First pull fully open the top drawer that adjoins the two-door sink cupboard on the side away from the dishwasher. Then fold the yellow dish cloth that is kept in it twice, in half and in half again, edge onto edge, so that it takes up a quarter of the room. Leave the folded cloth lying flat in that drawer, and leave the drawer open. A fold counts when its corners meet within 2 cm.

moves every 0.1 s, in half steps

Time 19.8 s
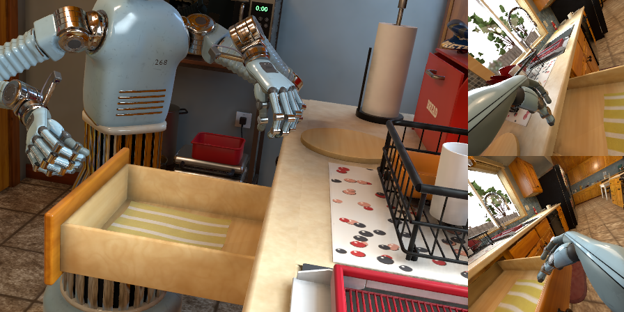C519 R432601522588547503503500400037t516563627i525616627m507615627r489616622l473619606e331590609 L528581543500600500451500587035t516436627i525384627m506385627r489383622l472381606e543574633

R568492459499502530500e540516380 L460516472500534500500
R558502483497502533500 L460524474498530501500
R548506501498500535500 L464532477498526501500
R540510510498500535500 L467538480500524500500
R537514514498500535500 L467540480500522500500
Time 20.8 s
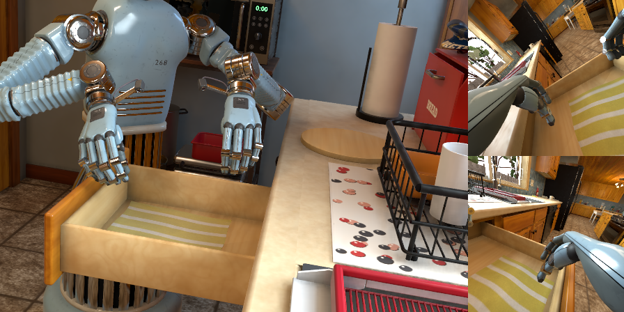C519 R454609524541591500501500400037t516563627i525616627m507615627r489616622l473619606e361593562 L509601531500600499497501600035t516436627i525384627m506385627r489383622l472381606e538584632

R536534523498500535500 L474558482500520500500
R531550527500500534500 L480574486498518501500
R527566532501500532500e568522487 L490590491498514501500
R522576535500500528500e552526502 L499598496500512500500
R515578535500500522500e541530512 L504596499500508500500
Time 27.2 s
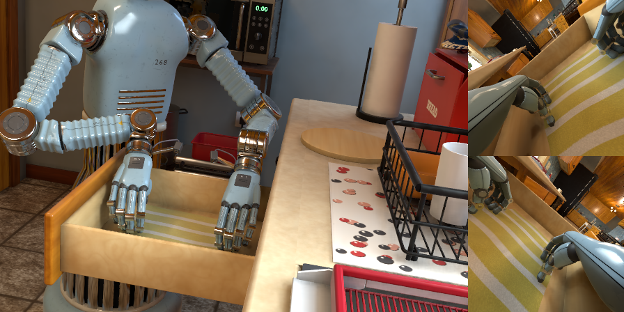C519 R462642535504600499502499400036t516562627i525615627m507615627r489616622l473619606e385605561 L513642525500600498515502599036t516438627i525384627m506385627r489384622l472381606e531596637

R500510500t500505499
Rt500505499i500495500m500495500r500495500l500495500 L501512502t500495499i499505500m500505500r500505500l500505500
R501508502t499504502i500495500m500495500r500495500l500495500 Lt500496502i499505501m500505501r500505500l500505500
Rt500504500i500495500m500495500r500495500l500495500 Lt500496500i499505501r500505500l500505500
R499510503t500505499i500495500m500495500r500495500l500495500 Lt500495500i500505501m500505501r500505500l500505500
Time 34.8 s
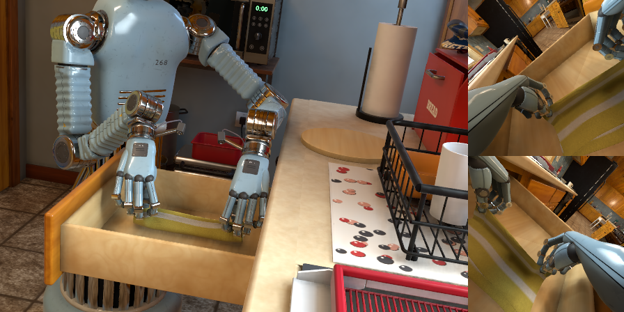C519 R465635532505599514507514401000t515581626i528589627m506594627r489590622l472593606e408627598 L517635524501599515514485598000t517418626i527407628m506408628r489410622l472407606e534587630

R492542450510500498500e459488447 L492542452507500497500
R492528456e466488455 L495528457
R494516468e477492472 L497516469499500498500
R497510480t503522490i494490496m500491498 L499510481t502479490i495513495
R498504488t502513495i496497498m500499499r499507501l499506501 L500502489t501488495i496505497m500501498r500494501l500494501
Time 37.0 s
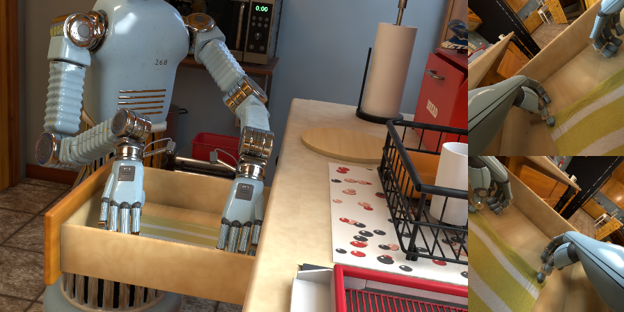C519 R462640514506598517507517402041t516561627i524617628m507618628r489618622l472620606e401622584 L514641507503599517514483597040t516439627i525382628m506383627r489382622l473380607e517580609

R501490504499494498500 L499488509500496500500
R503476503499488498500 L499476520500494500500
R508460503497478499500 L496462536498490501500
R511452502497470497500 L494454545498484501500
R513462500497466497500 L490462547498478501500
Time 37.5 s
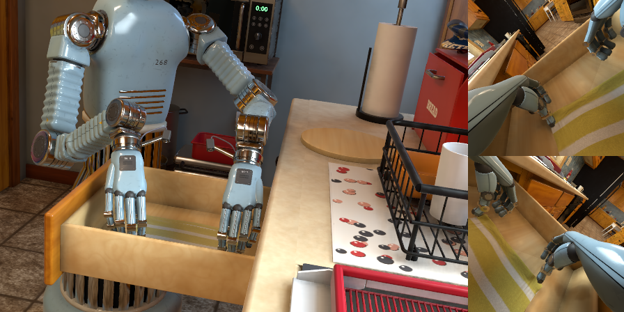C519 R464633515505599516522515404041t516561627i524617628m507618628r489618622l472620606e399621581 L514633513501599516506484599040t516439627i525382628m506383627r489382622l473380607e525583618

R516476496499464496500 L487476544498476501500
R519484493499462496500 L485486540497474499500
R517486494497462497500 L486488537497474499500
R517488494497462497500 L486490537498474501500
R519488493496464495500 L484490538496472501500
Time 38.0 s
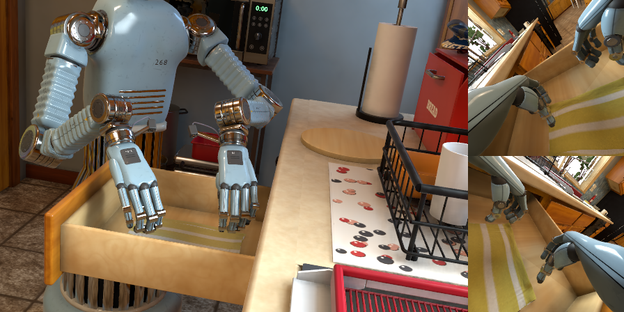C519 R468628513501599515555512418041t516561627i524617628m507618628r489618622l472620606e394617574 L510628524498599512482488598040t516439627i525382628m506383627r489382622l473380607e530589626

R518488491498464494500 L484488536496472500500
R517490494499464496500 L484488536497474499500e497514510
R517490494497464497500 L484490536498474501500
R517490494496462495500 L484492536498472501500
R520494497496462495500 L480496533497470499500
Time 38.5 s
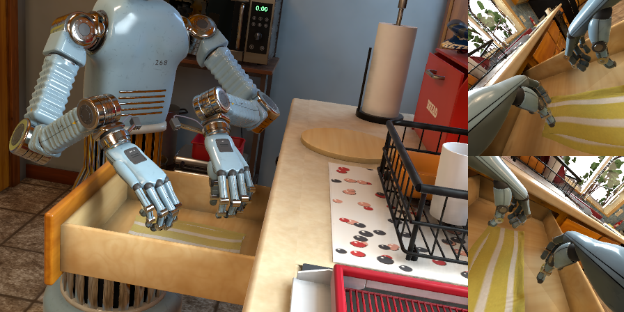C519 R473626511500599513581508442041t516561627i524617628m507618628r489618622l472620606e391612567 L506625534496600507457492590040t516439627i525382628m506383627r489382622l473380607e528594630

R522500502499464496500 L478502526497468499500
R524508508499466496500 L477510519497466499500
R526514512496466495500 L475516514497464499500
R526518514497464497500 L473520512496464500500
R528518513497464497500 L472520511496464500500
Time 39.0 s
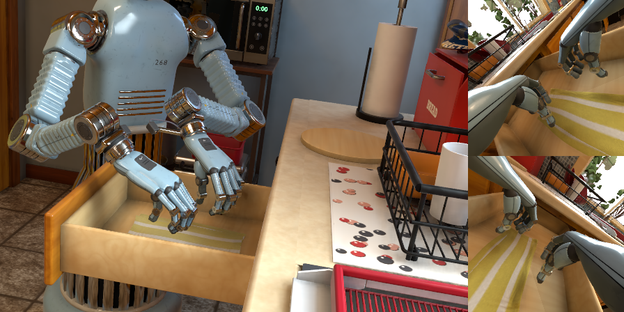C519 R480628513499599510596504473041t516561627i524617628m507618628r489618622l472620606e393608562 L500628539495600501430496572040t516439627i525382628m506383627r489382622l473380607e518601626

R528516513499466496500 L474518510496462500500e450512474
R527518515499466496500 L474520510496462500500
R525524516497466497500 L475524507495466498500
R523528517497468497500 L478530504497470499500
R516526513499476496500 L484526502497478499500
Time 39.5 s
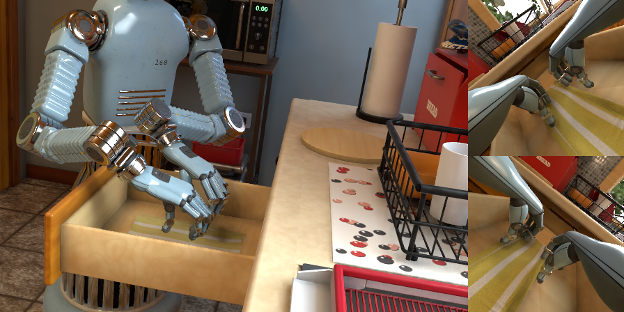C519 R487634517499600507600501505041t516561627i524617628m507618628r489618622l472620606e400605559 L493634540496600495411499545040t516439627i525382628m506383627r489382622l473380607e503604621

R508518510499486498500 L490520502497486499500
R503510507498494501500
L500502500
R500500500500500500500
hold
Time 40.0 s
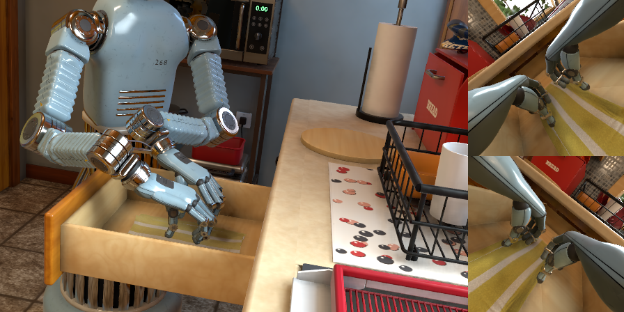C519 R489637518499600507599500512041t516561627i524617628m507618628r489618622l472620606e402605559 L492637540497600493408500539040t516439627i525382628m506383627r489382622l473380607e500605620

hold
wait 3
L499498498
hold
hold
hold
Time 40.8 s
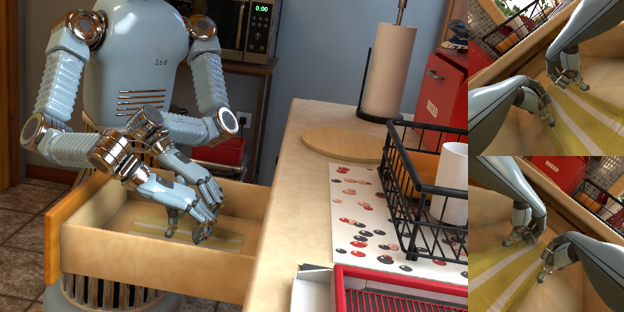C519 R489637518499600507599500512041t516561627i524617628m507618628r489618622l472620606e402605559 L492637540497600493408500539040t516439627i525382628m506383627r489382622l473380607e500605620

R498508501 L497510503
R496518501 L495520504503502501500
R496522501 L496522501
R498520501 L498520501
R498512501 L501512502
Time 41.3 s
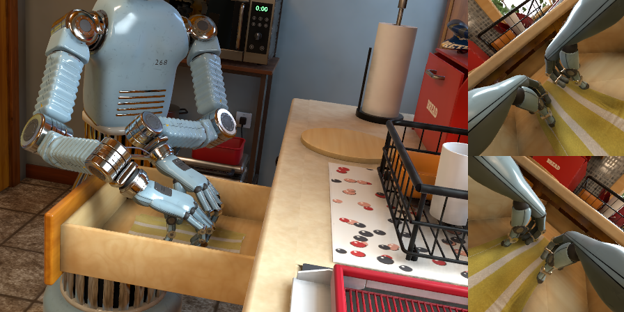C519 R488642518499600507599500512041t516561627i524617628m507618628r489618622l472620606e401606560 L491642540497600495408499540040t516439627i525382628m506383627r489382622l473380607e499606621

L501504502
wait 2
R500502500 L500502500
R501504502 L500504500
R501504502
L500506500
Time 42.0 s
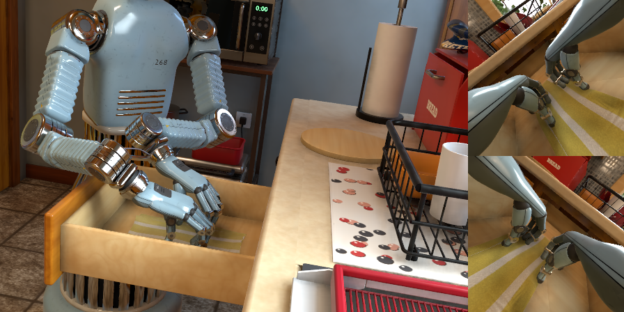C519 R488642518499600507599500512041t516561627i524617628m507618627r489618622l472620606e401606560 L491642540497600494408499540040t516439627i524383627m506383627r489382622l473380607e499606621

R500506500
Rm500499500
Ri501500500 L500508500i501500500
Lm501499501
hold
Rm500500501
Lt499500500m500499502
Rt500505500i500495500m500495501r500495500l500495500 Lt500495499i500505500m500505501r500505500l500504500
R498506501t500505499m500495500
Ri500495500m500495500r500495500l500495500 Lt500495499i499505500r500505500l500504500
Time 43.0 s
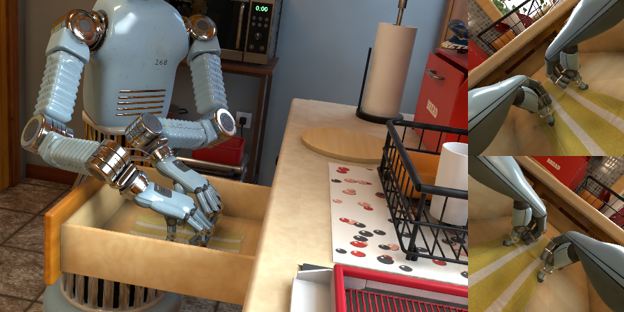C519 R488642518500600507599500512034t516564627i525613627m507614627r489614622l472617606e401606560 L491642540497600494408500540033t516435627i525386627m507386627r489386622l473383606e499606621

Rt500503499i500495500m500495500r500495500l500495500 L499508503t500495501i499505500m499505500r500505500l500504500
R498506501t500505502i500495500m500495501r500495500l500495500 L499510503t500495500i500505500m499505501r500505500l500504500
R498508501t500505500i499495500m500495501r500495500l500495500 Lt500495500i500505500m500505501r500505500l500505500
Rt500506499i499494500m500495500r500495500l500495500 Lt500495499i500505500m500504501r500505500l500505500
Rt500505498i500495500m500495500r500495500l500495500 Li500505500m500505501r500505500l500505500
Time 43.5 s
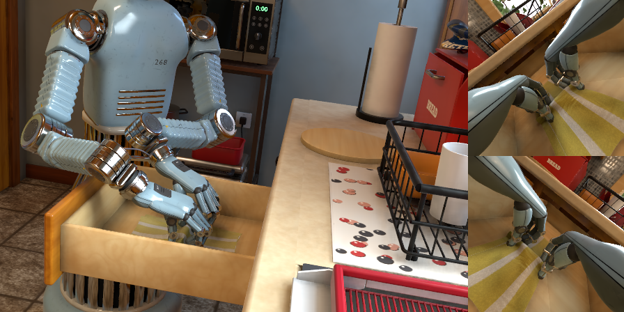C519 R488642518500600507599500512022t516569628i525607627m507608627r489608622l472610606e401606560 L491642540497600494409500540021t516429627i525392627m507392627r489392623l472389606e499607621

Ri500495500m500495500r500495500l500495500 L501512502i500505500m500505501r500505500l500505500
Ri500495500m500495501r500495500l500495500 Li500505500m500505501r500505500l500505500
R497510497i500495500m500495500r500495500l500495500 L499510503i500505500m500505501r500505500l500505500
Rt500505499i500495500m500495500r500495500l500495500 Lt500502501i500505500m500505501r500505500l500505500
Rt500505500i500495500m500495500r500495500l500495500 Lt500505501i500505500m500505500r500505500l500505500
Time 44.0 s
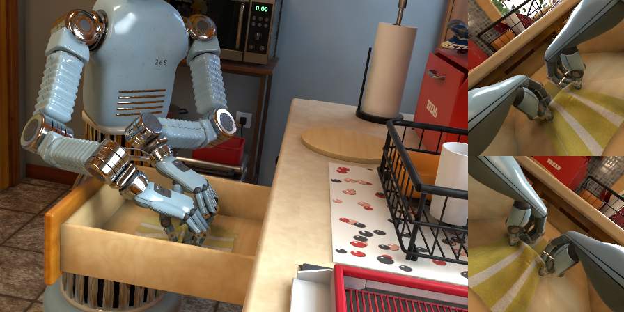C519 R488642518500600507599500512008t516575626i525599627m507600627r489599623l472601606e401606560 L491642540497600494409499540010t516426627i525400627m507399627r489401623l472397606e499606621

Ri500495500m500495501r500495500l500495500 L501512502i500505500m500505500r500505500l500505500
Rt500501500i500495500m500495500r500495500l500495500 Lt500504501i500505500m500505500r500505500l500505500
R499508498t500492501i500494500m500495500r500495500l500495500 Li500506500m500505500r500505500l500505500
Ri499494500m500495500r500496500 Li500506500m500505500r500504500l500505500
Rt500494501i499495500m499494500 L499510503m500505501
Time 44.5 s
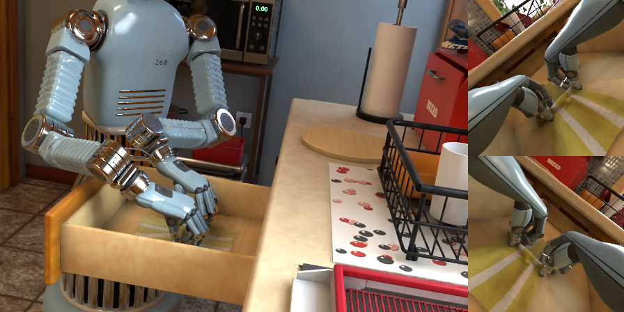C519 R488642518500600507599500512004t516573627i526593628m507594627r489591622l472593606e402606560 L491642540497600494408499540005t516428628i526408628m507405627r489409623l472405607e499606621

Rt500502500i499496499m499499500 Lm500505501
R497510497t501512497i498492497m499497499 Lt500494498i498506498m499502499
Rt501519492i497488495m500495497 Lt501485492i497511496m499505498
Rt502520491m500494497 Lt502479488i496514494m499506497
R497508499i496488495 Lt502481490
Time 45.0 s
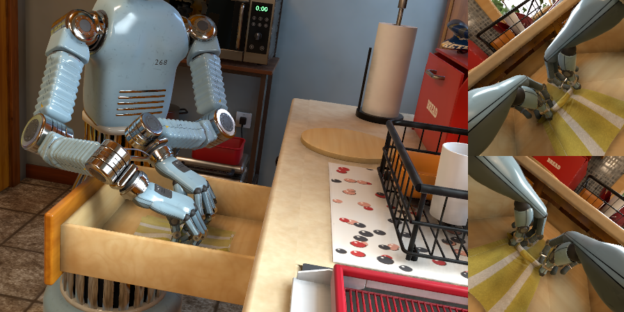C519 R488643518499600507599500512000t517576624i526590627m507592626r489590622l472593606e402606560 L491642540496600494409499540000t517423624i525409627m506407626r489410623l472407607e499606621

hold
Rt501516495 Li501518494
hold
hold
R499506496
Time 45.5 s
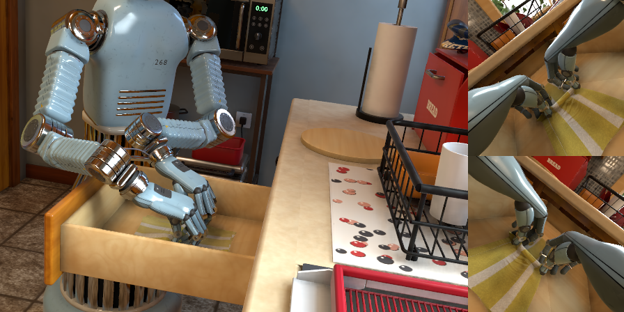C519 R488643518500600507599500512000t517577624i526591627m507593626r489590622l472593606e401607560 L491642540497600494408499540000t518420623i525406628m507406626r489410623l472407607e499607621

R499502496 L501504502
R499494498 L501496502
R500480500 L501482502
R500460500 L498464501
R500456500 L497460499
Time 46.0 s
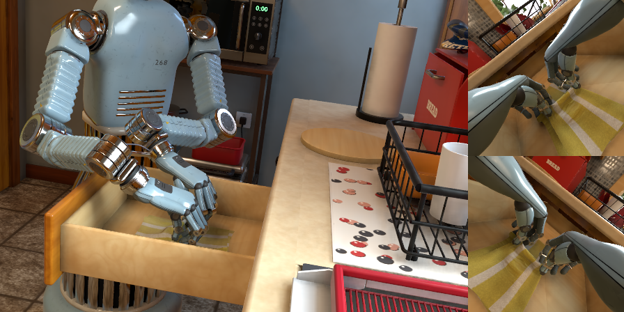C519 R488638518499600507599500512000t517577624i526591627m507593626r489590622l472593606e401606559 L491638540496600494408499540000t518418622i525405629m507405627r489410623l472407607e499606620

R501468502 L498470501
R501482502 L500484500
L500494500
hold
hold
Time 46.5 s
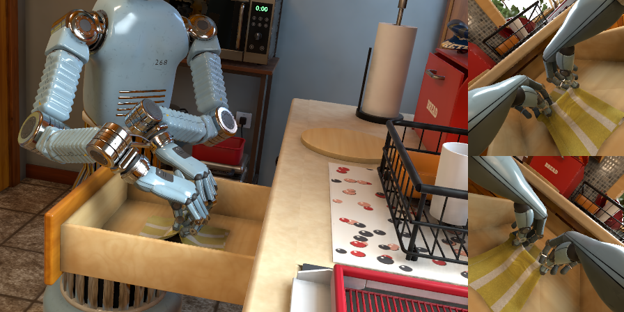C519 R488634519499600507599500512000t517577624i526590627m507593626r489590622l472593606e401604558 L490634540497600495408499540000t518418622i525405629m507405627r489410623l472407607e499604619

hold
Le518486491
Le541460478
R500498500 L500498500e552440468
L500498500500500500500e549430465
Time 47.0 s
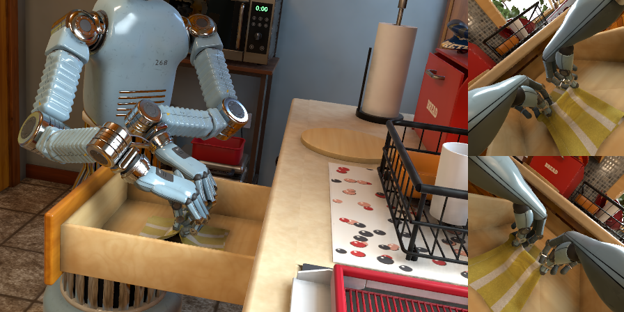C519 R488634519499600507599500512000t517577624i526590627m507593626r489590622l472593606e401605558 L490634540497600494408500540000t518418622i525405629m507405627r489410623l472407607e506597615

Le542424465
L501498502e534418466
Le525416465
Le516412464
Le506408464
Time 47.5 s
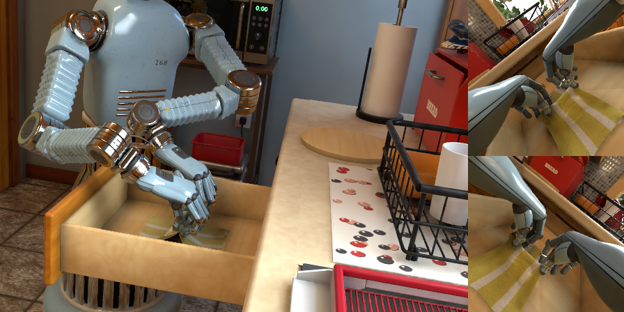C519 R488634519499600507599500512000t517577624i526590627m507593626r489590622l472593606e401605558 L490634540497600493408500540000t518418622i525405629m507405627r489410623l472407607e514575605

Le495406465
L501498502e484406468
Le472406470
Le459408471
R498500501 Le455416476
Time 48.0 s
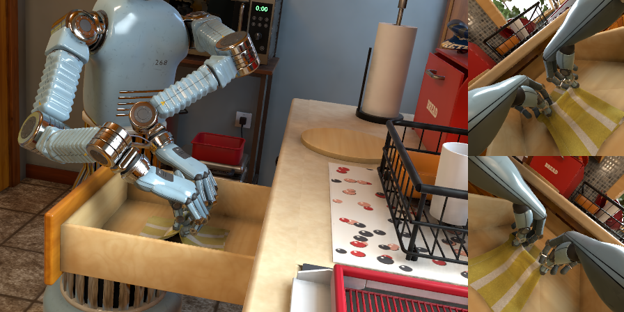C519 R488634519499600507599500512000t517577624i526591627m507593626r489590622l472593606e401604558 L490634540497600493409500540000t518418622i525405629m507405627r489410623l472407607e508550596

R494496500 L494494502e465446486
R486488503 L489486504
R475478507 L475478507
R463468510 L463468510
R449458511 L449458513
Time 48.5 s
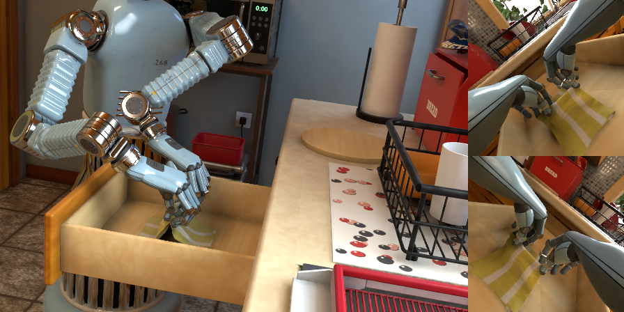C519 R482628520499600506599500511000t517577624i526591627m507593626r489590622l472593606e396605558 L484628541497600494409499540000t518418622i525405629m507405627r489410623l472407607e502541594

R440452512 L444450515500498500500
R438446513 L442446516
R441446514 L444446515e466464496
R453450511 L454450513
R464456507 L465458509e470466499
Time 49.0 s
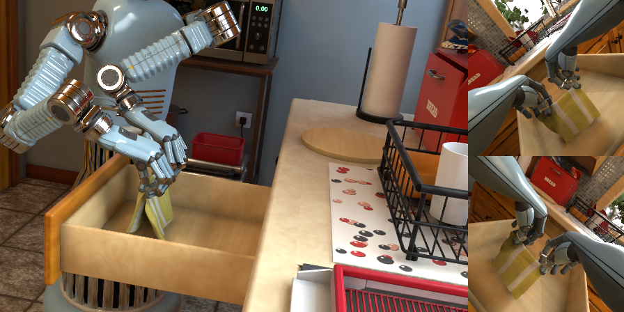C519 R467614523499600506599500511000t517578624i526591627m507593626r489590622l472593606e384602558 L470614545497600494408500539000t518418622i526405629m507405627r489410623l472407607e494533593

R476468505 L479470506
R484480504 L487482505
L493492503
hold
R499498498
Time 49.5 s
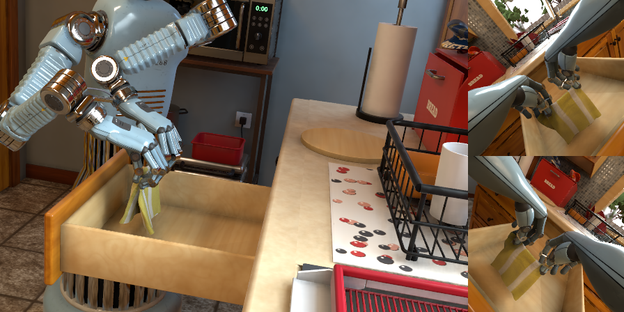C519 R464611524499600507599500511000t517578624i526591627m507593626r489590622l472593606e381600558 L467611546497600494408499539000t518418622i526405629m507405627r489410623l472407607e491529593

hold
hold
hold
hold
hold
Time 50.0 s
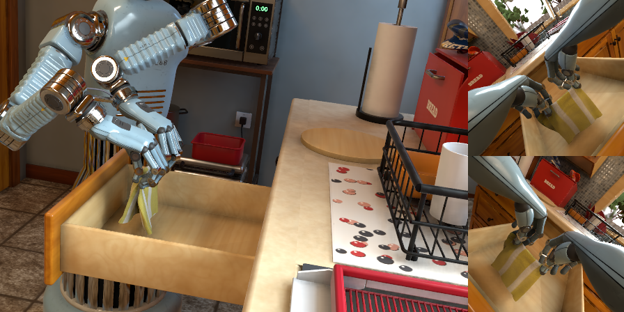C519 R464611524499600507599500512000t517578624i526591627m507593626r489590622l472593606e381600558 L467611545497600494408499539000t518418622i526405629m507405627r489410623l472407607e491529593

L501498502
hold
hold
L501500502
hold
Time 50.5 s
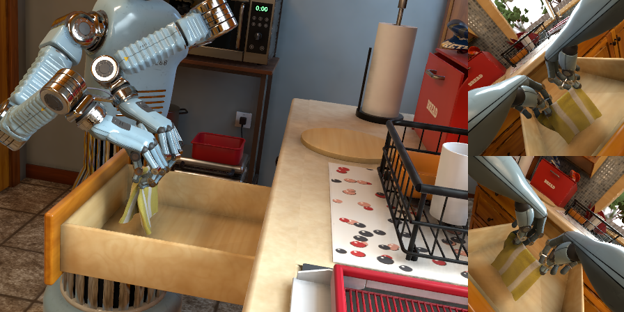C519 R464611524499600507599500511000t517578624i526591627m507593626r489590622l472593606e381600558 L467611545497600494408499540000t518418622i526405629m507405627r489410623l472407607e491529593

hold
hold
hold
hold
hold
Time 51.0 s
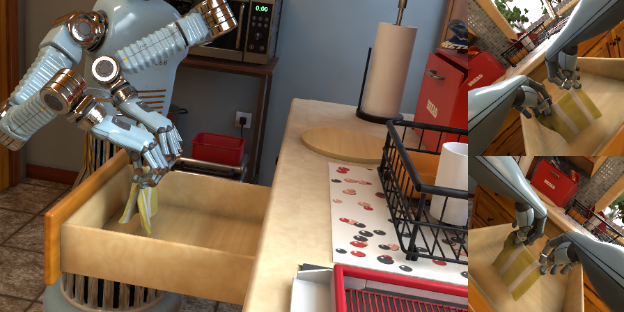C519 R464611524499600507599500511000t517578624i526591627m507593626r489590622l472593606e381600558 L467611545497600494408499540000t518418622i526405629m507405627r489410623l472407607e491529593

hold
R508502499 L509502501
R518506497501498502500 L517506500
R533512496 L532514499501500502500
R545518494500500504500 L545520496502500506500
R559526493500500506500 L559528493501500508500
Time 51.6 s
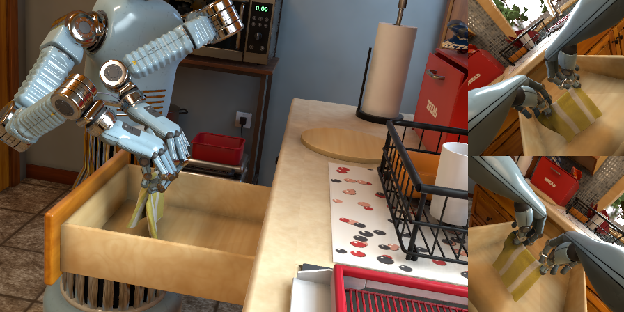C519 R470614523497600507599502512000t517578624i526591627m507593626r489590622l472593606e386600556 L473613545495600495408498539000t518418622i526405629m507405627r489410623l472407607e496530594

R567534492501500508500 L570536493501500508500
R567544490501500508500 L570546493501500508500e553514516
R563552491499500509500 L564552493501500508500
R559556493499500509500 L560556495502500510500
R559556493499502509500 L562558494500500511500
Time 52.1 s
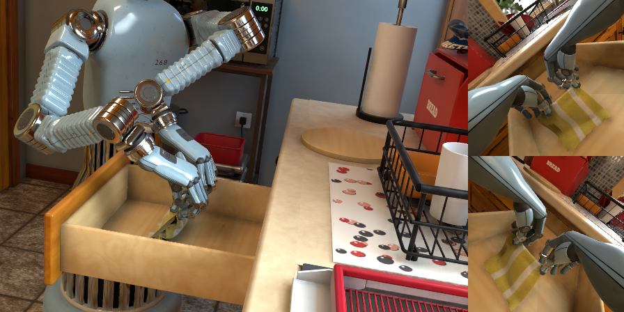C519 R487626521488599509599510513000t517578624i526591627m507593626r489590622l472593606e402599553 L490626542487599496409489539000t518418622i526405629m507405627r489410623l472407607e510536598

R559556493499502509500 L562558494500500511500
R557552491501500508500 L560556495501500508500
R553542493500500506500 L555544494500500506500
R545530494 L550532496e522514513
R533516496 L535518497
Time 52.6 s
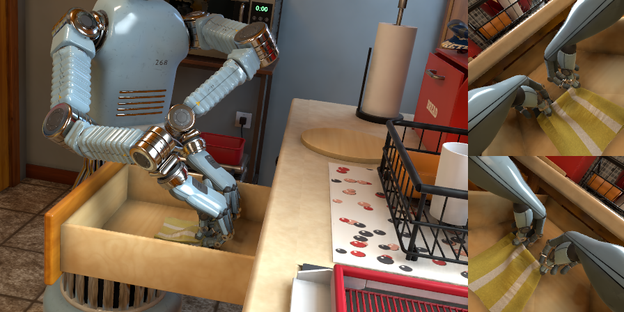C519 R502639519481598510598517512000t517578624i526591627m507593626r489590622l472593606e418596553 L505639540480598497410482539000t518418622i526405629m507405627r489410623l472407607e520544602

R520508497 L523510498
hold
R502500499
hold
hold
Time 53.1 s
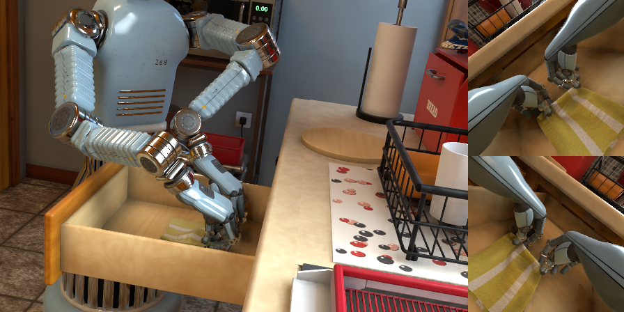C519 R505640518482598509598517512000t517578624i526591627m507593626r489590622l472593606e420595553 L507640540480598496410483539000t518418622i526405629m507405627r489410623l472407607e521544603

R502498499t502516495i496488495m499494498 L504500500t501487494i495518493
R506498498t500506501i497496498m500500499r500505501l500505501 L506500500t499495500i498510495m500502498r500494500l500494500
R508498499t500497503i499509500m500512501r500512501l500513501 L506500500t498505504i498494498m500490499r500488501l499487501
R506500500t500488502i500520500m500519500r500518500l500519500 L506500500t497516505i496482499m500485500r500483500l500481500
R506500500t500486500i501521500m500517500l500514500 L509500501t498518503i498480499m500483500r500487500l500486500
